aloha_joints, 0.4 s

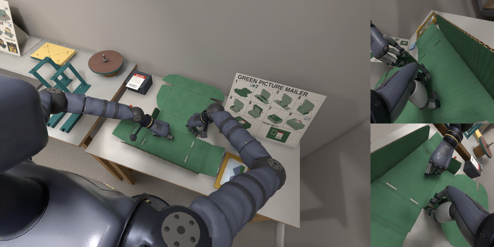R joints 60 38 -84 80 85 -55 -51, 536 -172 72, 6 -24 -97, 8 97 -24, 11, tips 16 44 122, 21 57 126, 5 83 129, -13 87 127, -30 84 110. L joints 59 24 -103 77 94 -21 -51, 483 -7 0, 15 -8 -99, -3 100 -8, 22, tips 16 -21 105, 17 -73 108, 6 -44 74, -10 -40 66, -21 -39 60. Torso joints 809. Base. Camera 81 -221 885, 51 13 -85, 32 -95 4
[1.028, 0.415, -1.803, 1.337, 1.641, -0.369, -0.894, 0.23, 0.016, -0.021, 0.105, 0.017, -0.073, 0.108, 0.006, -0.044, 0.074, -0.010, -0.040, 0.066, -0.021, -0.039, 0.060, 1.053, 0.671, -1.462, 1.390, 1.484, -0.961, -0.897, 0.12, 0.016, 0.044, 0.122, 0.021, 0.057, 0.126, 0.005, 0.083, 0.129, -0.013, 0.087, 0.127, -0.030, 0.084, 0.110, 0.809, 0.000, 0.000, 0.000]

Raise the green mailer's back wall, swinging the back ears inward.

[0.954, 0.412, -1.747, 1.276, 1.737, -0.382, -1.059, 0.32, 0.020, -0.012, 0.107, 0.016, -0.073, 0.108, 0.006, -0.044, 0.074, -0.010, -0.040, 0.066, -0.021, -0.039, 0.060, 1.033, 0.704, -1.488, 1.470, 1.427, -0.921, -0.845, 0.00, 0.017, 0.060, 0.114, 0.020, 0.044, 0.121, 0.005, 0.084, 0.130, -0.013, 0.088, 0.127, -0.030, 0.084, 0.110, 0.808, 0.000, 0.000, 0.000]
